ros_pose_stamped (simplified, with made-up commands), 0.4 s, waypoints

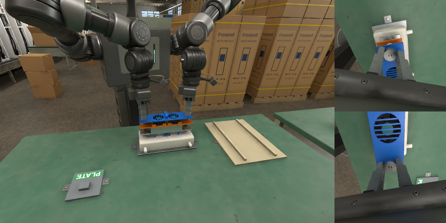R 408 -104 159, 0 0 -100, 99 -14 0, 24. L 465 77 159, 0 0 -100, 75 -66 0, 24. Base. Camera 919 -282 472, -76 43 -48, 48 88 2
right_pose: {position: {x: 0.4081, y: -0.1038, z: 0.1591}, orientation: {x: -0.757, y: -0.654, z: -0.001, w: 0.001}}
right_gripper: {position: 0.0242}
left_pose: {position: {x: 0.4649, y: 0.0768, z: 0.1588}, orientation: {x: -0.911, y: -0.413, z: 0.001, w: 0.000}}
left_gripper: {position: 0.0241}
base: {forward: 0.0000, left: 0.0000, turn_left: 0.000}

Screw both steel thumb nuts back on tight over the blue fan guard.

right_pose: {position: {x: 0.4083, y: -0.1038, z: 0.1590}, orientation: {x: -0.949, y: -0.316, z: -0.001, w: 0.000}}
right_gripper: {position: 0.0000}
left_pose: {position: {x: 0.4652, y: 0.0767, z: 0.1587}, orientation: {x: -0.999, y: -0.036, z: 0.001, w: 0.001}}
left_gripper: {position: 0.0002}
